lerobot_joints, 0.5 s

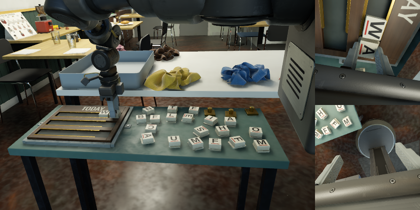R joints 122 -6 -85 118 -75 28 -141, 314 42 330, 0 0 -100, 0 -100 0, 110. L joints 90 69 -121 71 -56 9 12, 455 650 37, 7 0 -100, 99 11 7, 33. Torso joints 692. Base. Camera -294 274 437, 87 24 -42, 25 -97 -5
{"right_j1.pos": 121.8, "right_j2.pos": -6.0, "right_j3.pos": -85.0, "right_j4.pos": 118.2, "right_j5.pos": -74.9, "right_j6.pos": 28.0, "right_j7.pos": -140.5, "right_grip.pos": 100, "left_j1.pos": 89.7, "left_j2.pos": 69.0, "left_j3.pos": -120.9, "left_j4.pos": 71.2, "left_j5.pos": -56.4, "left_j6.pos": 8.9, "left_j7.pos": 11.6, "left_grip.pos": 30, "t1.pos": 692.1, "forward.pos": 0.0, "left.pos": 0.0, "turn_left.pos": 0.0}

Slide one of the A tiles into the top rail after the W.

{"right_j1.pos": 121.7, "right_j2.pos": -6.0, "right_j3.pos": -85.1, "right_j4.pos": 118.2, "right_j5.pos": -74.9, "right_j6.pos": 28.0, "right_j7.pos": -140.6, "right_grip.pos": 100, "left_j1.pos": 87.7, "left_j2.pos": 64.2, "left_j3.pos": -123.1, "left_j4.pos": 57.8, "left_j5.pos": -58.5, "left_j6.pos": 17.1, "left_j7.pos": 5.0, "left_grip.pos": 0, "t1.pos": 692.1, "forward.pos": 0.0, "left.pos": 0.0, "turn_left.pos": 0.0}
